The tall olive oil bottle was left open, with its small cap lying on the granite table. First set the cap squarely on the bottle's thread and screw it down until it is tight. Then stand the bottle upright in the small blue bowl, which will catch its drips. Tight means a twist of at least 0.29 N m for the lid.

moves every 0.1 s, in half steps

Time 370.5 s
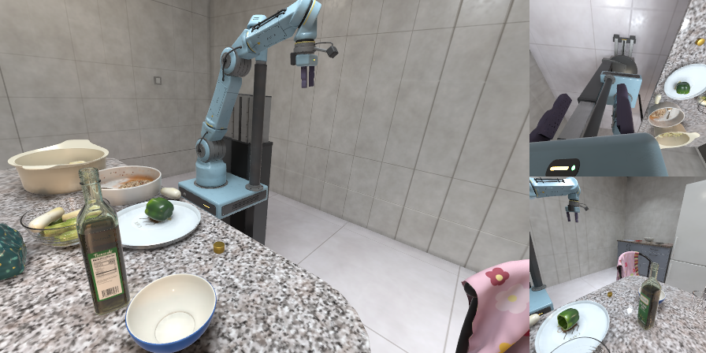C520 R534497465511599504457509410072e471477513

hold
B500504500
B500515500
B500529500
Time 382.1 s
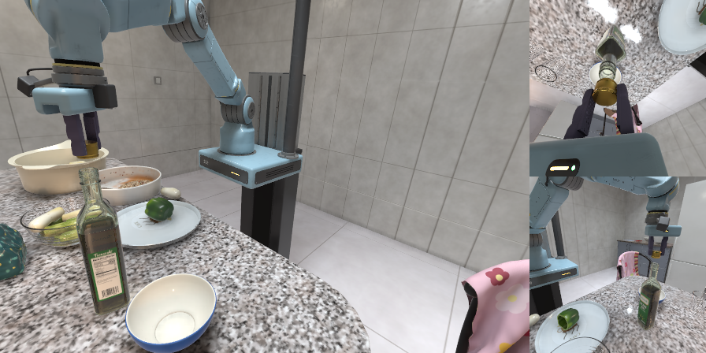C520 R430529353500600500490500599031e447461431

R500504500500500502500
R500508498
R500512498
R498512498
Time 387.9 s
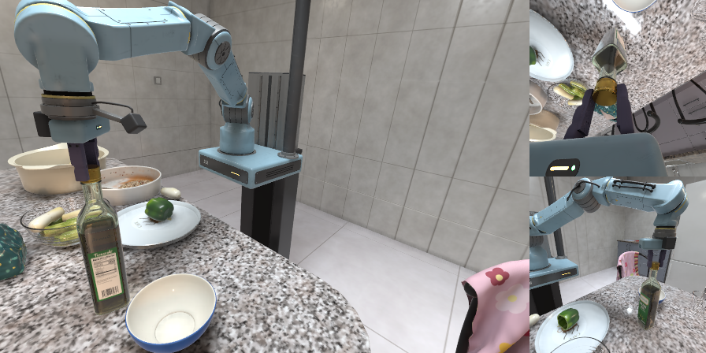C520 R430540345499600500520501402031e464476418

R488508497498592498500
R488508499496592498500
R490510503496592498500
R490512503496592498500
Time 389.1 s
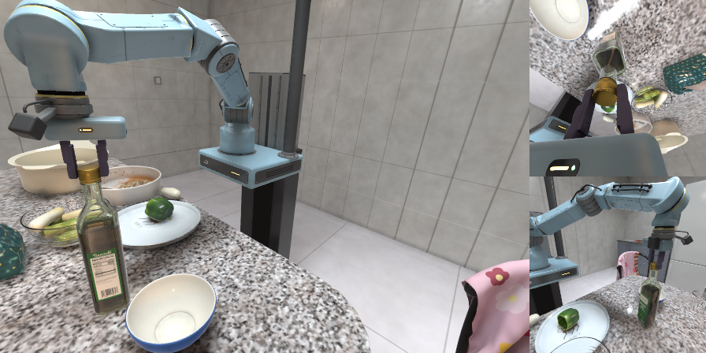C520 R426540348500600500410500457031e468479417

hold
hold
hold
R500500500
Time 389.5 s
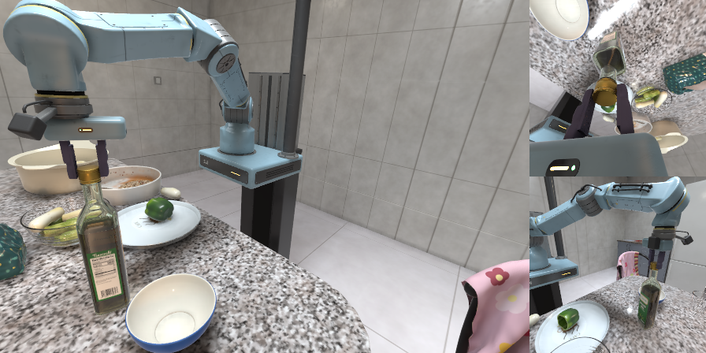C520 R426540347500600500410500457031e468479417

hold
hold
hold
hold
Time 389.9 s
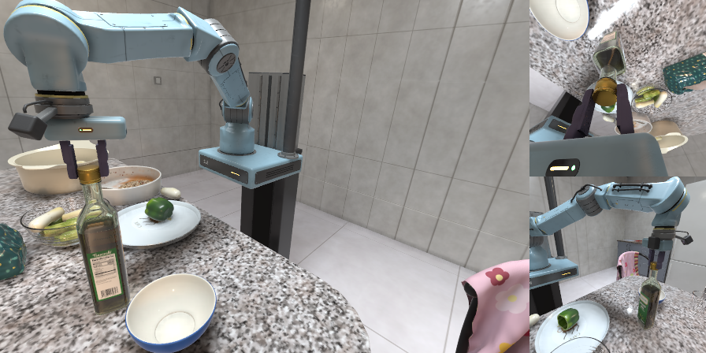C520 R426540348500600500410500457031e468479417

R500506498500500500515
R498512496500500502500
R496514496
R496510496498502500500
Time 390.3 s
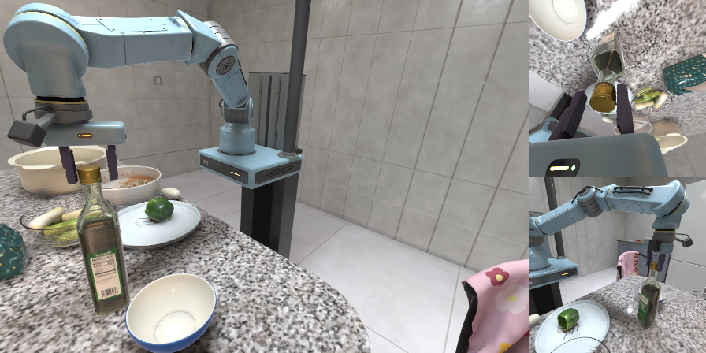C520 R425542347500600500409500458047e468480416

R496510496490506497500
R494516496482510495500
R498518496475514494500
R500520494473516492500
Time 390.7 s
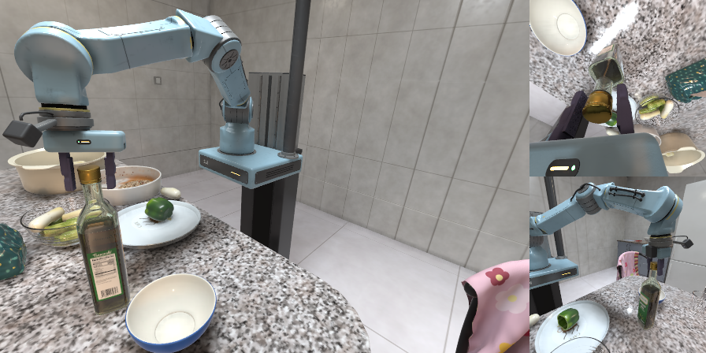C520 R424546346503599485406498466047e470477417

R501518492473516490500
R501518492475514490500
R503514492479512492500
R506510494486508495460
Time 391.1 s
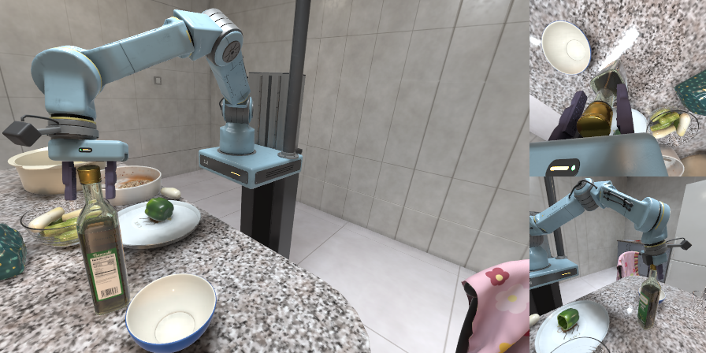C520 R425550344507595469403499476047e470473419

R508506497492504497460
R506502500498500498460
R502502500500500500460
R500502500
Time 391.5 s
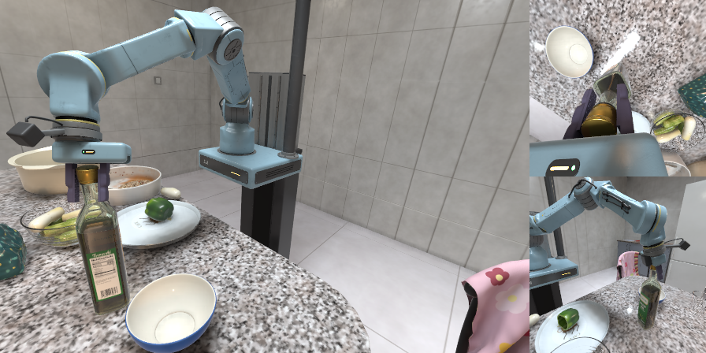C520 R426550344508594466403500476032e471472420

hold
hold
hold
hold
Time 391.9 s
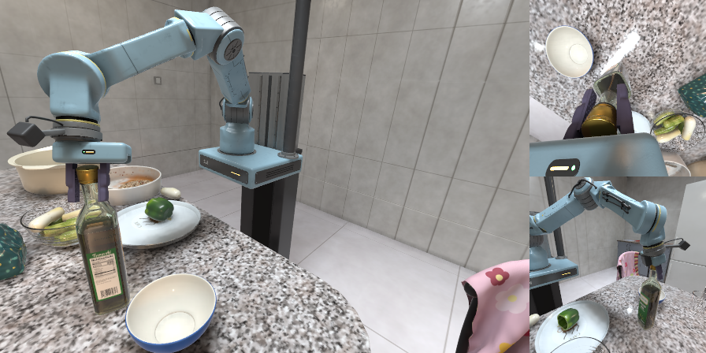C520 R426550344508594466403500476032e471472420

R500504500
R500510498
R500516498
R500522498
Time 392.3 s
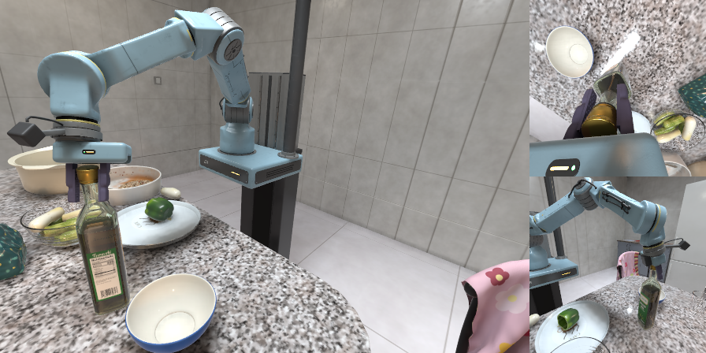C520 R426550344508594466403500477032e471472420

R500528498500504500500
R498534496500508500500
R496536496500512502500
R496538498500514502500
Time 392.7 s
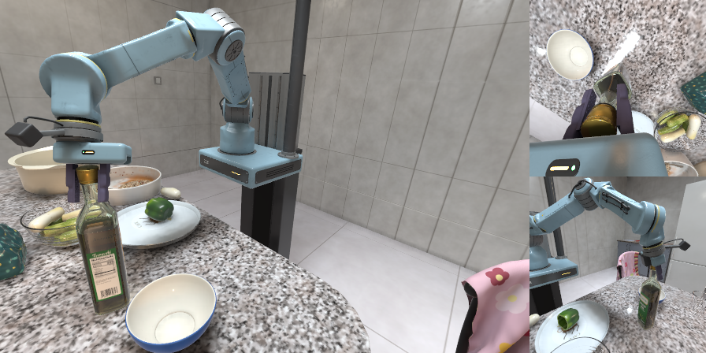C520 R426551344507594466402501482032e471472420

R498538498500514502500
R496536496500514504500
R496538496500514504500
R496538496500514502500
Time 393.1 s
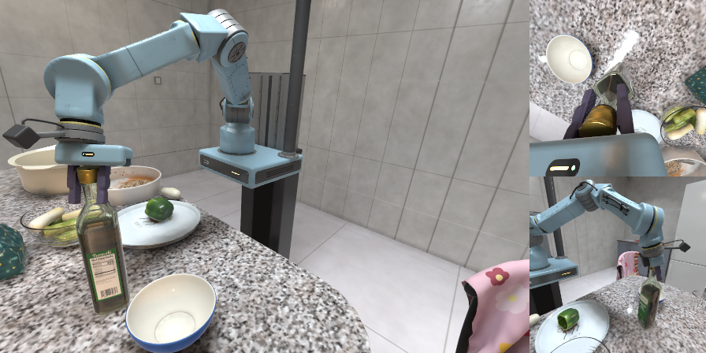C520 R426551345504594466400501491032e473473419

R496538496500514502500
R496540496500510504500
R498540496498508504500
R498540494498506504500
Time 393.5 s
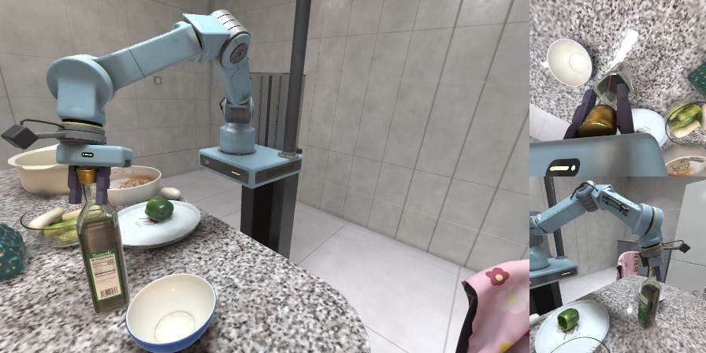C520 R426551345502594466400501498032e475473419

R498540494500506504500
R496540494500506504500
R498540494498506504500
R496542496498508506500
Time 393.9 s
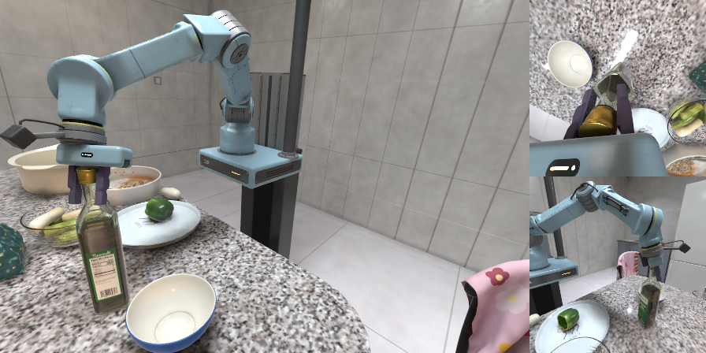C520 R426551345501594465400502500031e475474419

R496542496500508506500
R496542494500506504500
R496540496500506504500
R496540496500506506500
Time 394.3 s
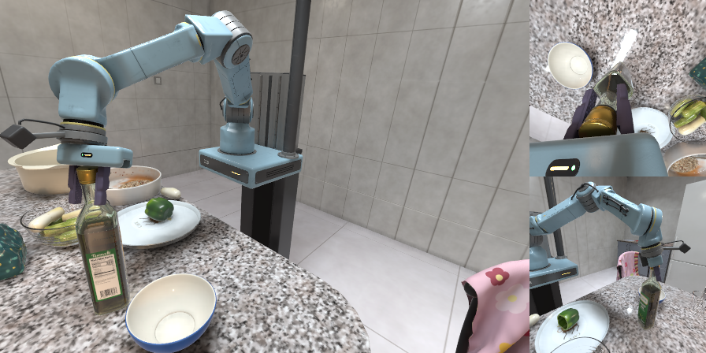C520 R426551345501594466400502503031e476474419

R496542496500506506500
R496542496500506504500
R496542494500506504500
R496542494500506506500
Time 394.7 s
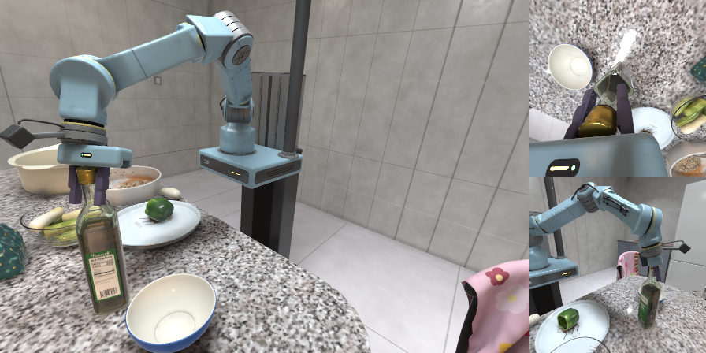C520 R425551345500594466400502506031e476474419

R496542496500506506500
R496542496500506506500
R496542496500506506500
hold
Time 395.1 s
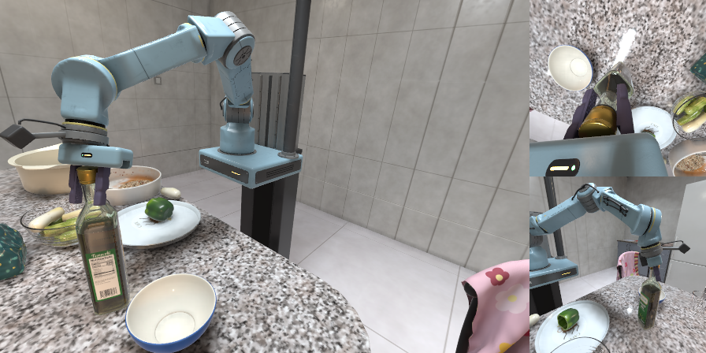C520 R425551345499594466400502508031e477474419

hold
hold
R496542494500508504500
R496542496498514504500
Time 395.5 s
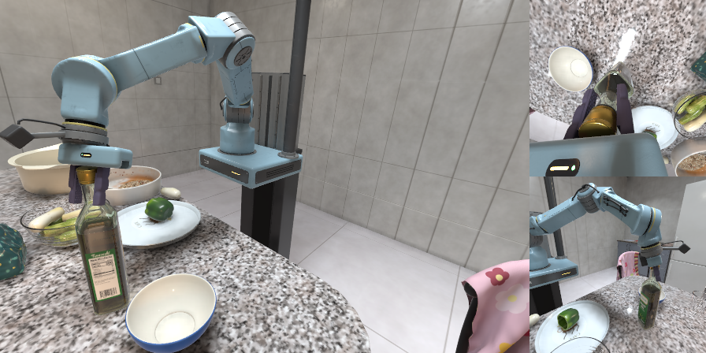C520 R425551345498594466401502512031e477474419

R494542496498516506500
R494544498500516506500
R496544498500518504500
R496542498500520504500
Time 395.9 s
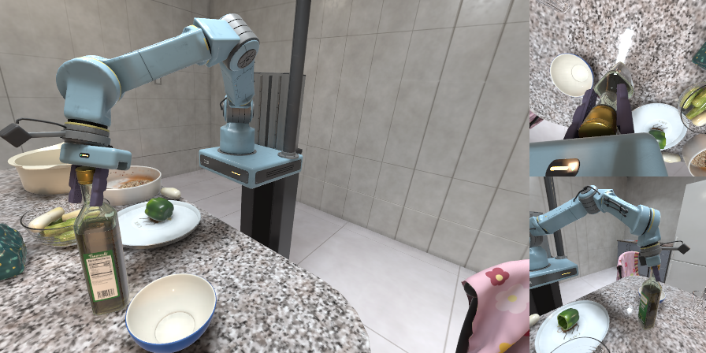C520 R425552346494594466403502523031e480475418

R496542498500516504500
R496544498500516504500
R498504496500500500500
hold
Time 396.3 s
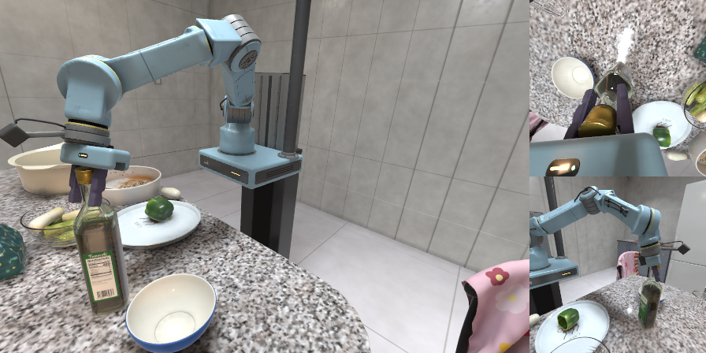C520 R424552345493594467404502527031e481475418

R500504496
hold
hold
R500482498
